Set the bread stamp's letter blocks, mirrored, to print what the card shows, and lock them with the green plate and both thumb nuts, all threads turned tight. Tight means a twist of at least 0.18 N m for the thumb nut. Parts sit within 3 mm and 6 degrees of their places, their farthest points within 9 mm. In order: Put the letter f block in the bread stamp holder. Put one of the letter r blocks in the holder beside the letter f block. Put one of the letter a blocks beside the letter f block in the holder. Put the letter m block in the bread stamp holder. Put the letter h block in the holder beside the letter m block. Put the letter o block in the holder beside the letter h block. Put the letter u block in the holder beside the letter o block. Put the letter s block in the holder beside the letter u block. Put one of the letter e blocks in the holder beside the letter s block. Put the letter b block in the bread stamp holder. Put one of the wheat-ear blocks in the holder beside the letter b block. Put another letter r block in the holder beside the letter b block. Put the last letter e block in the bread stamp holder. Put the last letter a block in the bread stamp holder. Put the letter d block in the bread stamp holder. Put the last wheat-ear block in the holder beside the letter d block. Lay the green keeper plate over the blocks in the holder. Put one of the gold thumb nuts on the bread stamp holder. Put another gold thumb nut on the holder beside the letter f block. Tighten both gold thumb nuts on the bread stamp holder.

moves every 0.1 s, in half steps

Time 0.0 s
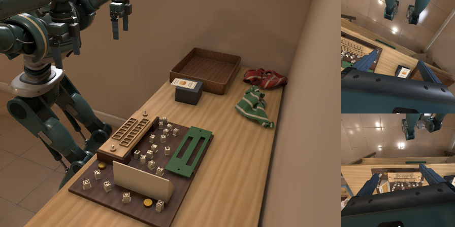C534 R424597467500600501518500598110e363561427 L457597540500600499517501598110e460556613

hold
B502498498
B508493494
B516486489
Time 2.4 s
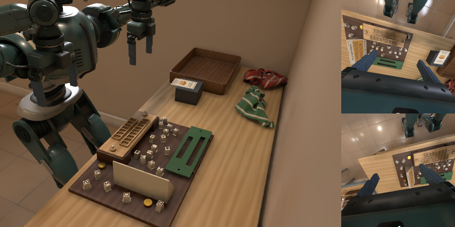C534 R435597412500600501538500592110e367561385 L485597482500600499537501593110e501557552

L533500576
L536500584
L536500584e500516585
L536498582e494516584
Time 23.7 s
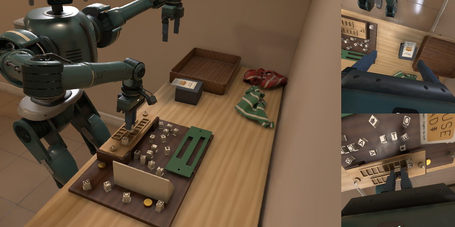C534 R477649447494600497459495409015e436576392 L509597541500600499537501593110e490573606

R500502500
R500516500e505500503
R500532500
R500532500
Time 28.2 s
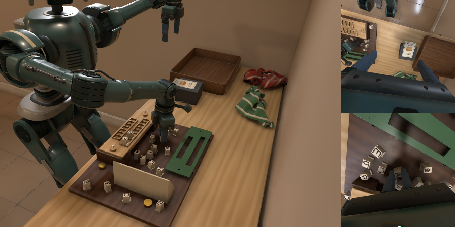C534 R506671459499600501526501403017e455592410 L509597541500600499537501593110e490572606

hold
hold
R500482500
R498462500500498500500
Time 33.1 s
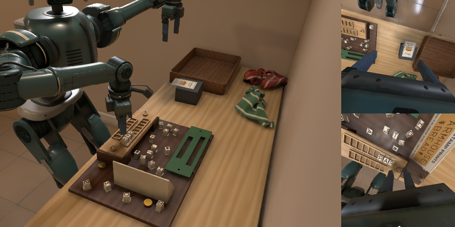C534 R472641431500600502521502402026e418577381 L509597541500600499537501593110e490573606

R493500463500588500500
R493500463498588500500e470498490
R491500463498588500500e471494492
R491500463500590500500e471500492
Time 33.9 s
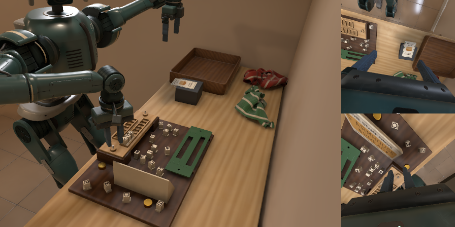C534 R468641415500600502409500458026e405578377 L509597541500600499537501593110e490573606

R491500463500590500500
R491500463500588500500
R491500463500588500500
R493506463500590500500e477504497
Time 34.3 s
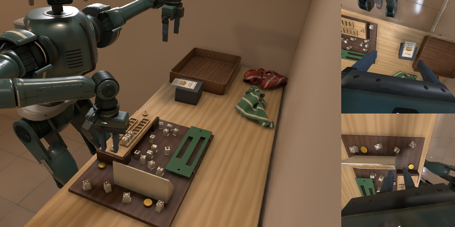C534 R466642407500600502403500524026e399580376 L509597541500600499537501593110e490573606

R493518463500590500500e482502499
R493542465500586500500
R491566467500580502500
R493578477500560502500
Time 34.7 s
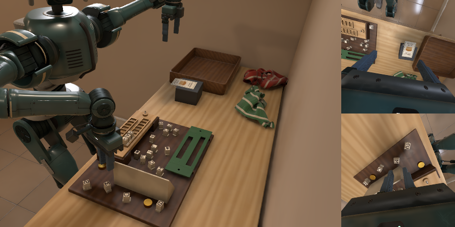C534 R464653399499600502435498576026e395582375 L509597541500600499537501593110e490573606

R496580484500538500500
R499564492498518498500
R500546498
R500522500500500500500
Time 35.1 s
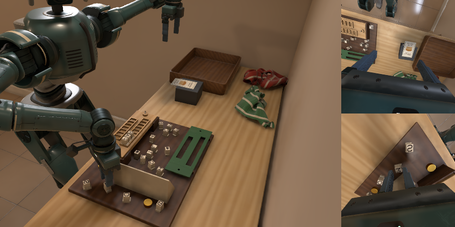C534 R464665397500600501445499584026e397587375 L509597541500600499537501593110e490573606

hold
R500500500
hold
R500502500
R500514500
R500528500e510500501
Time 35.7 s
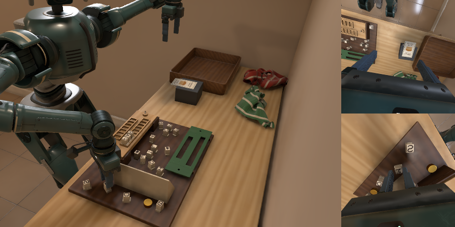C534 R464667397500600501445499583026e397587375 L509597541500600499537501593110e490573606

R500526500
R500514500
R500506500
R500502500
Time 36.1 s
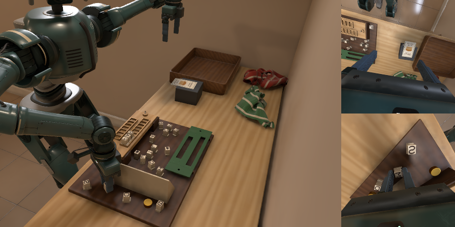C534 R464671397500600501445499583026e399588375 L509597541500600499537501593110e490572606

hold
R500500500500498500474
hold
hold
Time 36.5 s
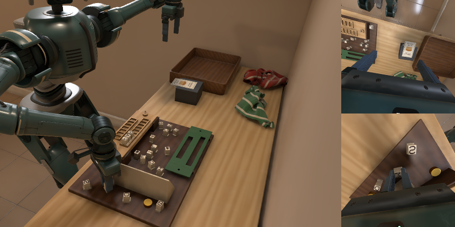C534 R464671397500600501444499583017e399588375 L509597541500600499537501593110e490572606

hold
hold
hold
R500482500
R500464500
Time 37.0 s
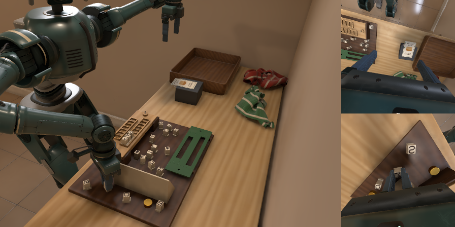C534 R464668397500600501444499583017e398587375 L509597541500600499537501593110e490572606

R500442500
R500426500500498500500
R501420506500488500500
R504420514500474500500
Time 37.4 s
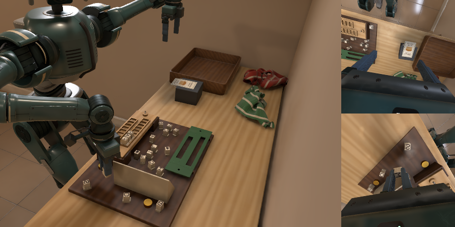C534 R464652398500600501439499579017e394584375 L509597541500600499537501593110e490572606

R508424525500452500500
R511432537500432500500e515470506
R512458543500420500500e521478505
R512482543500416500500e525486504
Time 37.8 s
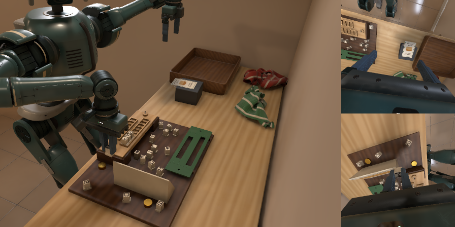C534 R466640405500600502411500545017e397579376 L509597541500600500537501593110e490573606

R512496543502416500500e527492504
R512500543502416498500e525492504
R513502545502416498500
R513500545502414500500
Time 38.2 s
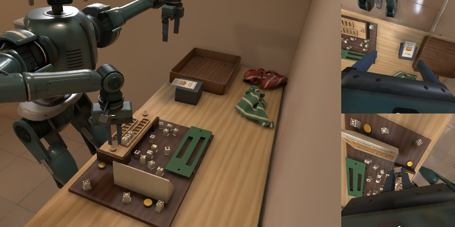C534 R469640415501600503401501483017e403577377 L509597541500600500537501593110e490573606

R512500543502414500500
R512500543502414500500
R510500543502416500500
R510500543502416502500e538494513
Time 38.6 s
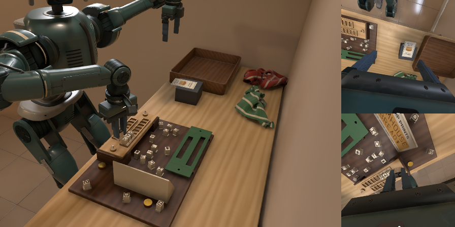C534 R471640425499600504438503422017e411577379 L509597541500600500537501593110e490573606

R510500543502416502500e538490515
R512500543502416500500
R512500543502414500500
R512500543502416502500
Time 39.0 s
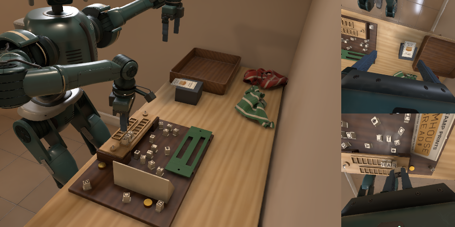C534 R474640435496600504497504400017e420576383 L509597541500600500537501593110e490573606

R510500543500416502500
R510500541500416502500
R512500541500414502500e542496524
R512504541500414502500
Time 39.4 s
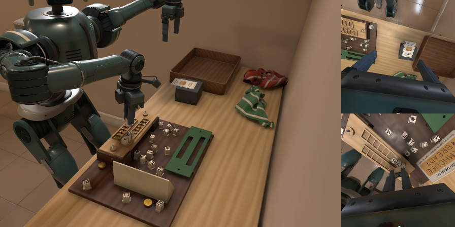C534 R476640444493600501558505419017e430577388 L509597541500600500537501593110e490573606

R512520541500418500500
R511536537500426500500
R508542529500444502500
R505540518500464502500
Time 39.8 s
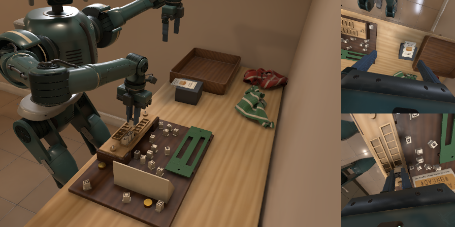C534 R478647451493600497589505455017e439580393 L509597541500600500537501593110e490573606

R503524508500482500500
hold
hold
hold
R498518498
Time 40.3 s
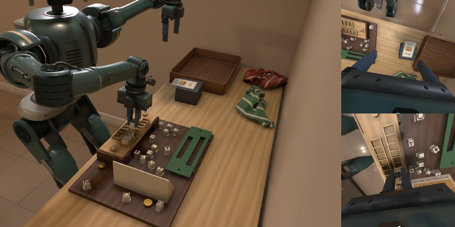C534 R479649452493600497591505460017e440582394 L509597541500600499537501593110e490573606

R498534498
R498534500
R500524500
R502514502
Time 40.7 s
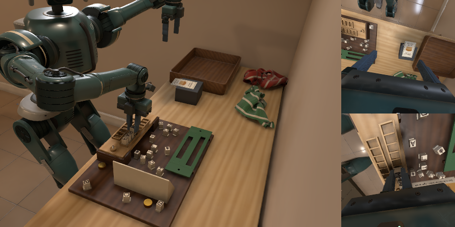C534 R478656452493600497591505459017e441585394 L509597541500600499537501593110e490573606

R506506501
R504506501504500497500
R500508500505500493500
R498508498505500491500
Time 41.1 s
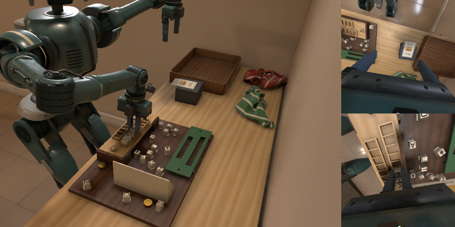C534 R479657452495600499591504459017e440586393 L509597541500600499537501593110e490573606

R498508498505500491500
hold
hold
hold
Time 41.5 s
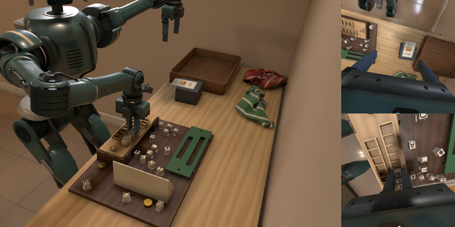C534 R479658452499600501591501459017e438587391 L509597541500600499537501593110e490573606

R500502500500500500510
R500498500500500500509
R500484498
R500470498e493480497
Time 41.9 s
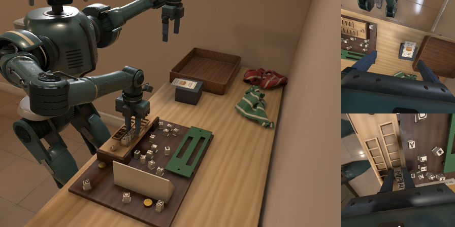C534 R479656451499600501591501459026e438586391 L509597541500600499537501593110e490573606

R502470498e493480497
R507476493e493482497
R520486473500502500500
R534496453
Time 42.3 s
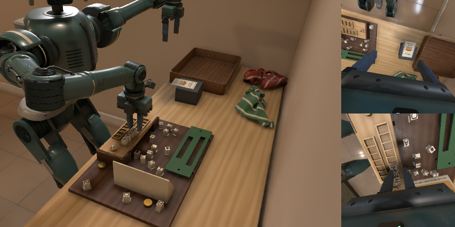C534 R482651447500600501591501459026e436583390 L509597541500600499537501593110e490573606

R545500435500504500500
R555502421500504500500
R559504419500504500500
R559512419500504500500
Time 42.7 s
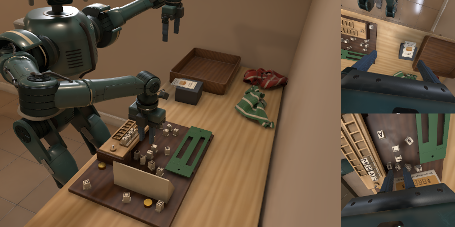C534 R493652431499600502590501456026e433585388 L509597541500600499537501593110e490573606

R557536421500504500500
R552558426498504500500
R541560446
R525548466498502498500
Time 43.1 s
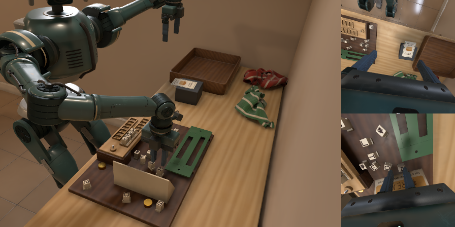C534 R503663417499600501589502454026e436591389 L509597541500600499537501593110e490573606

R512526484
hold
hold
hold
hold
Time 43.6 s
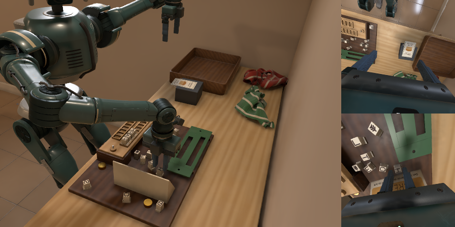C534 R504665415500600501588501453026e437593390 L509597541500600499537501593110e490573606

hold
R500518500
R500534500502500500500
R500530500
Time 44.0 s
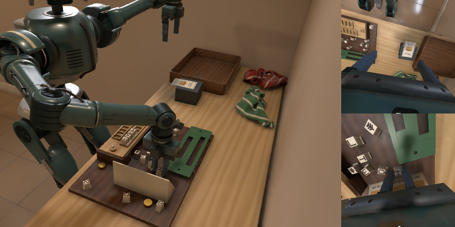C534 R504670415499600501588501453026e437595390 L509597541500600499537501593110e490573606

R500516500
hold
hold
R500500500500500500474
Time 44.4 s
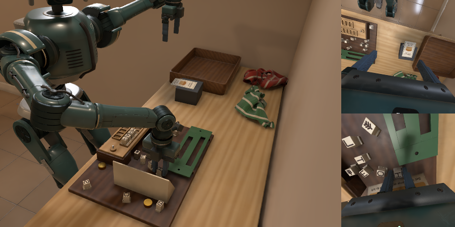C534 R504671415500600501588501453026e437596390 L509597541500600499537501593110e490573606

hold
hold
hold
hold
hold
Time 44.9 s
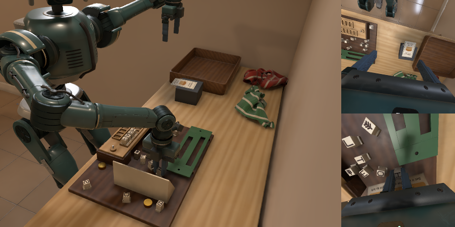C534 R504671415500600501588501453017e437596390 L509597541500600499537501593110e490573606

R500482500
R498462502
R494440511e495466497
R483426525500498502500e493456497
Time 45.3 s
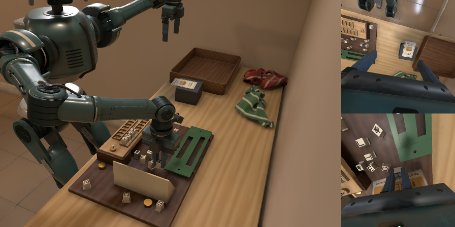C534 R503661417500600502589501454017e436592389 L509597540500600499537501593110e490572606

R470422547498498502500
R461430566499496504500
R455448577499496504500
R451472582499496504500
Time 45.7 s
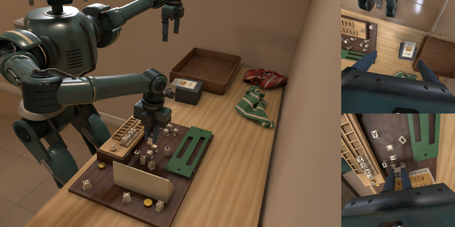C534 R494648432497600500590502456017e435584390 L509597541500600499537501593110e490573606

R451490584499496504500
R453500582499496504500
R455504579499496504500
R458504573499496504500
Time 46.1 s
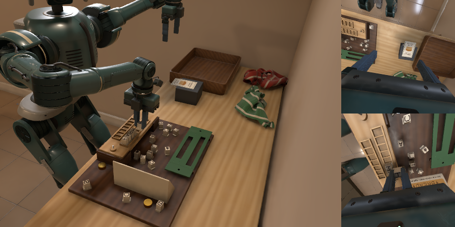C534 R484648449494600498591504459017e439582393 L509597541500600500537501593110e490573606

R467508553e524492523
R479512535
R492508515500500502500
hold
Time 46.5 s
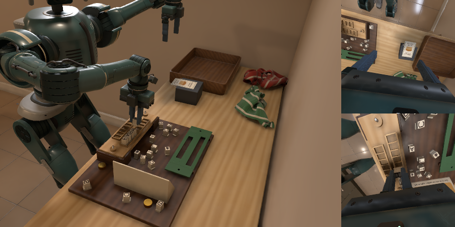C534 R480649456493600498591505459017e443581397 L509597541500600499537501593110e490572606

R500500500
hold
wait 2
R500518500
R500534500
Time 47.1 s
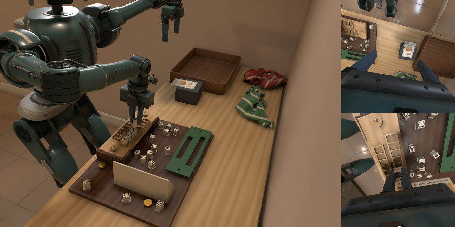C534 R480650456493600498591505459017e443582397 L509597541500600499537501593110e490572606

R500534500500500498500
R500524500
R502514500
R506506501
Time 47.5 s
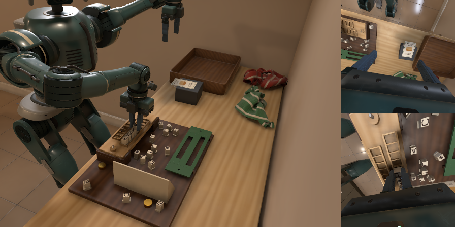C534 R480656456493600497591505459017e444585397 L509597541500600499537501593110e490572606

R504506501502500498500
R500506500503500493500
R498508498505500491500
R498508498505500493500
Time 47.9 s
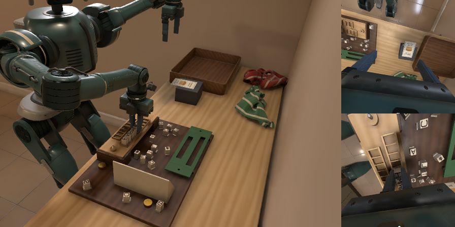C534 R481658456497600499591502459017e443586396 L509597541500600499537501593110e490572606

R498504500503500495500
hold
hold
R500500500500500500510
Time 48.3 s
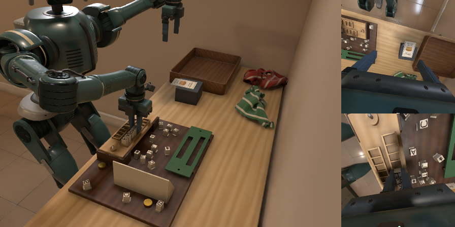C534 R480659456500600501591501459017e442586395 L509597541500600499537501593110e490572606

R500498500500500500509
R500482500
R500466498
R504458487500506500500
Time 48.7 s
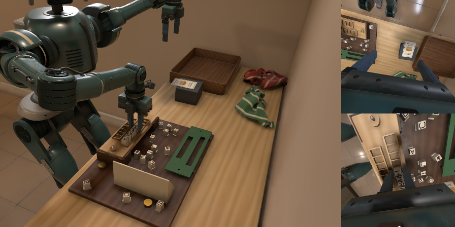C534 R480655456500600501591501459026e441584394 L509597541500600499537501593110e490572606

R512458472500512500500
R525474450500522500500
R536492430500530500500
R541512419500536502500
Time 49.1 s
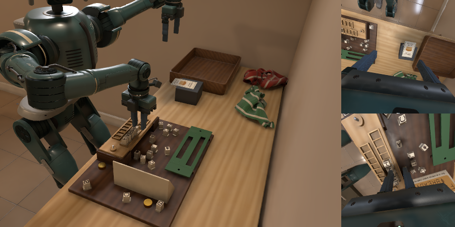C534 R486649446500600501584501446026e436582391 L509597541500600499537501593110e490572606

R543526417500538502500
R543550417500538500500e488518490
R539568424498534498500e497530494
R528564441498526500500e504530499
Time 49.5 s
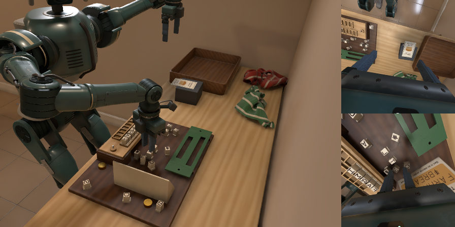C534 R494659428499600501566501425026e434587388 L509597541500600499537501593110e490572606

R517546463500516500500
R510524484500508498500
hold
hold
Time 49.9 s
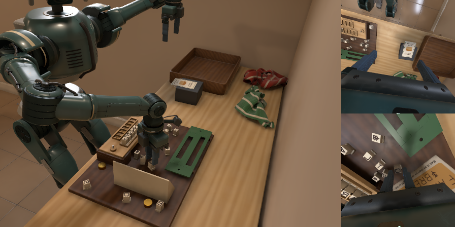C534 R497665423499600501559501420026e434590388 L509597541500600499537501593110e490573606

hold
hold
hold
R500498502
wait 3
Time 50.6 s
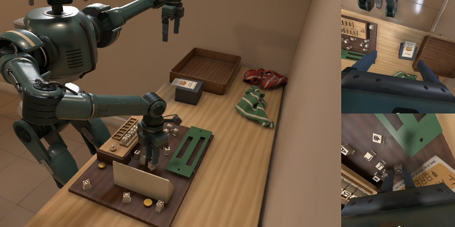C534 R497665423500600501560501420026e434590388 L509597541500600499537501593110e490573606

R500518500
R500534500
R500530498
R500516498
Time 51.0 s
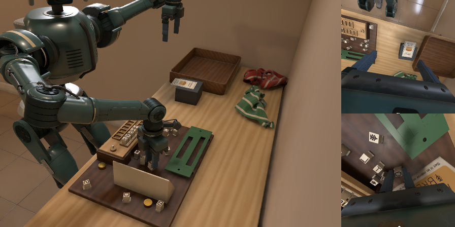C534 R497670423499600501560501420026e435593389 L509597541500600499537501593110e490573606

R500506500
hold
hold
R500500500500500500474
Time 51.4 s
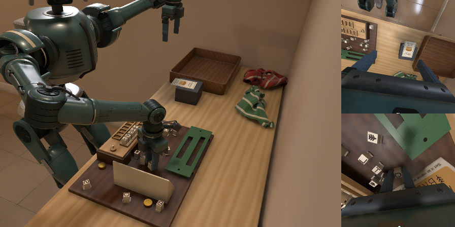C534 R497671423500600501560501420026e435593389 L509597541500600499537501593110e490573606

hold
hold
hold
hold
hold
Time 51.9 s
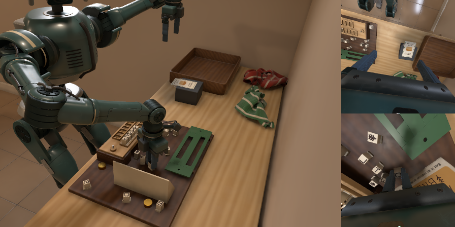C534 R497671423500600501560501420017e435593389 L509597541500600499537501593110e490573606

R500482500
R501462504500498500500
R496440515500494500500
R488426530500488502500
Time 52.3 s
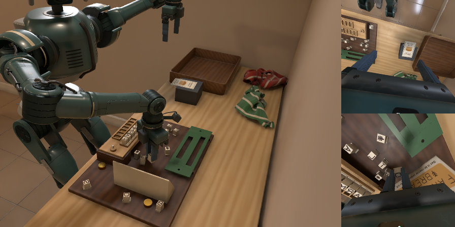C534 R496661425500600501562501422017e434590388 L509597541500600499537501593110e490573606

R478420556499478504500
R467426582499470506500
R463450594499464506500
R463476594499462506500
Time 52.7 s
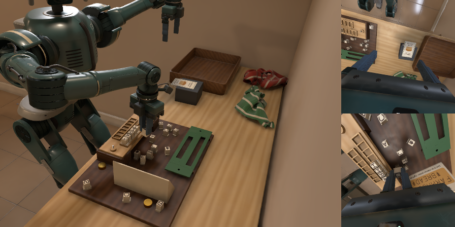C534 R490648440497600500577502436017e437582392 L509597541500600499537501593110e490573606

R465494594499462506500e542486538
R468502587499466504500e540488539
R473508567499474504500
R484512541500484502500
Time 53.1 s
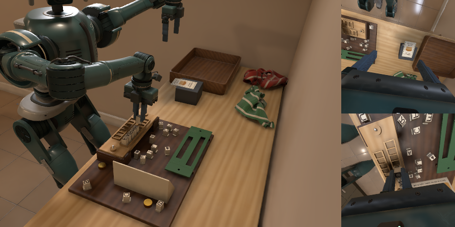C534 R483648460493600497591505458017e446580400 L509597541500600499537501593110e490573606

R493510519
hold
hold
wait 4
R500500498
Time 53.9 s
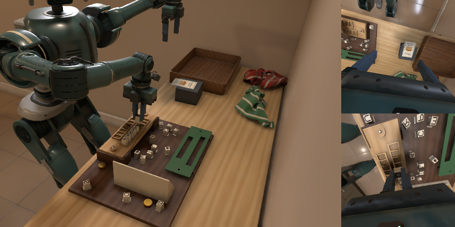C534 R483649461493600497591505459017e447581401 L509597541500600499537501593110e490573606

hold
hold
hold
R500518500
R500534500
